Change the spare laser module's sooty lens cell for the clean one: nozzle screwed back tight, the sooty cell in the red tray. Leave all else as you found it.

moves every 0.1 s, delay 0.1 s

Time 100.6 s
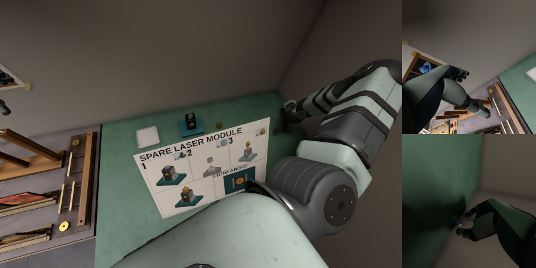C560 R614662377567573512482501598018t512519605i513563606m505537562r492534556e594560318 L396564313500600499548499412081t513510603i518411604m503411605r489410602e454500239 E471560

R509502495500500497500
R507506495501499497500
R507510495500499498500i497493498
R507511497e504513498
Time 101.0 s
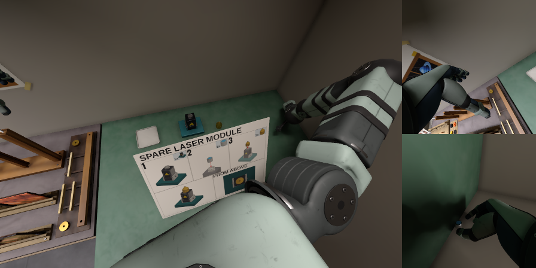C560 R613664377568572514479500598015t512519605i512556605m505537562r492534556e593562319 L396563313500600500548500412081t513510603i518411604m503411605r489410602e454500239 E471560

R508508498
R508504499i496501500
Ri496503501
Ri495505501
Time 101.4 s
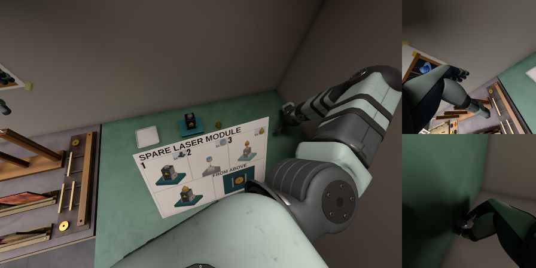C560 R614666377568572514479501598013t514519605i513552603m505537562r492534556e594564319 L396564314500600500548499412081t513510603i518411604m503411605r489410602e454500240 E471560

R507503498500500500500i495507501
Ri494508501
Ri494509502
Rt499500500i494510502
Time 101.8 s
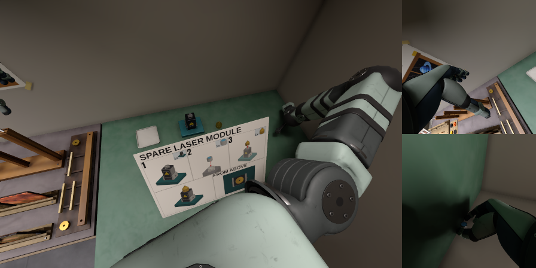C560 R614666377568572514479501598013t513519604i513553604m505537562r492534556e594564319 L396563314500600500548500412081t513510603i518411604m503411605r489410602e454500240 E471560

Ri494511501
Ri494512501
Ri494513501
Ri494514501
R507501501i494515501
Rt500499500i494516500
R506500503i494517500
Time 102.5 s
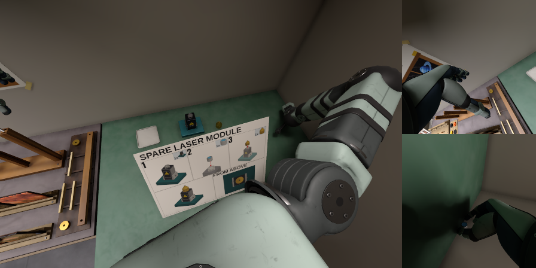C560 R614666377568572514479501598013t512520604i513554605m505537562r492534556e594564319 L396563314500600500548500412081t513510603i518411604m503411605r489410602e454500240 E471560

R506500504i494518500
R506500505t500499500i494517500
R506500505
R506500505i495516501
